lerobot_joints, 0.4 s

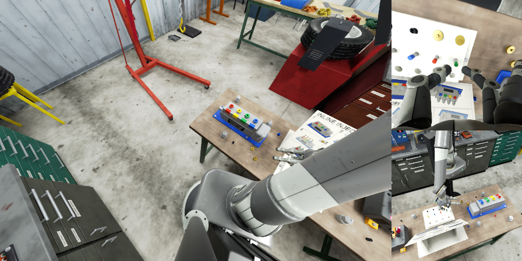R joints 33 24 -14 126 6 39 -147, 362 -279 99, 1 7 -100, 21 98 7, 23, tips 0 -24 176, 30 125 157, 0 22 178, -30 124 157. Torso joints 818. Base. Camera 2 180 820, 46 17 -87, 35 -94 0
{"j1.pos": 32.7, "j2.pos": 23.8, "j3.pos": -13.7, "j4.pos": 126.4, "j5.pos": 5.7, "j6.pos": 39.2, "j7.pos": -146.7, "grip.pos": 15, "thumb_x.pos": 0.0, "thumb_y.pos": -24.4, "thumb_z.pos": 175.6, "index_x.pos": 30.3, "index_y.pos": 124.6, "index_z.pos": 157.1, "middle_x.pos": 0.0, "middle_y.pos": 21.6, "middle_z.pos": 178.0, "ring_x.pos": -30.3, "ring_y.pos": 124.4, "ring_z.pos": 157.3, "t1.pos": 818.4, "forward.pos": 0.0, "left.pos": 0.0, "turn_left.pos": 0.0}

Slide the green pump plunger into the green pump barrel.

{"j1.pos": 33.2, "j2.pos": 25.3, "j3.pos": -13.0, "j4.pos": 126.4, "j5.pos": 7.0, "j6.pos": 37.3, "j7.pos": -146.7, "grip.pos": 15, "thumb_x.pos": 0.0, "thumb_y.pos": -23.8, "thumb_z.pos": 176.3, "index_x.pos": 30.3, "index_y.pos": 125.5, "index_z.pos": 156.7, "middle_x.pos": 0.0, "middle_y.pos": 22.0, "middle_z.pos": 178.1, "ring_x.pos": -30.3, "ring_y.pos": 124.0, "ring_z.pos": 157.1, "t1.pos": 818.3, "forward.pos": 0.1, "left.pos": 0.0, "turn_left.pos": 0.0}
